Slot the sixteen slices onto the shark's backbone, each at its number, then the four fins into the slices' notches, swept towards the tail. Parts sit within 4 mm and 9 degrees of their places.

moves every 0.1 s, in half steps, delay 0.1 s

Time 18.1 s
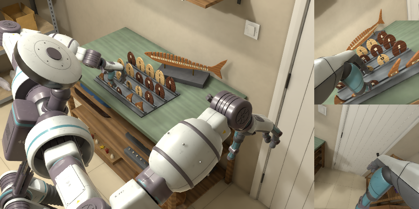C540 R568710442501600500591499541119t521486652i530630654m506630655e460697366 L436816667506600503425506434031t521468653i530416655m506416654e302730663

hold
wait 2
L500512498500502500500t500499500i500501500m500501500
L500522496498502500500t500496500i500505500m500504500
L500532496
L502536498t500496500i500505500m500504500
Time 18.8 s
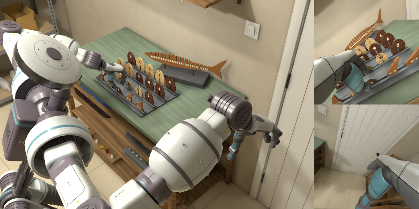C540 R568710442501600500591499541119t521486652i530630654m506630655e460697366 L436819666506600503424506435027t521466653i530419655m506418654e302731663

L502534498t500497500i500505500m500504500
L500526498500502500500t500497500i500505500m500504500
L500514500t500497500i500505500m500504500
L500506500t500497500i500505500m500504500
Lt500497500i500505500m500504500
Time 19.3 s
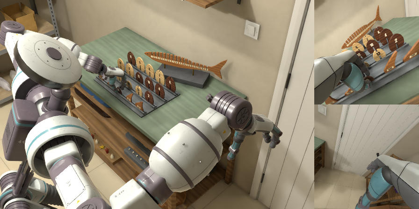C540 R568710442501600500591499541119t521486652i530630654m506630655e460697366 L436825666506600502424506435015t521461653i530427655m506424654e305732665

Lt500497500i500505500m500504500
Lt500497500i500506500m500504500
Lt500496500i500506500m500504500
Li500501499m500505500
Lt500496500i500500499m500505500
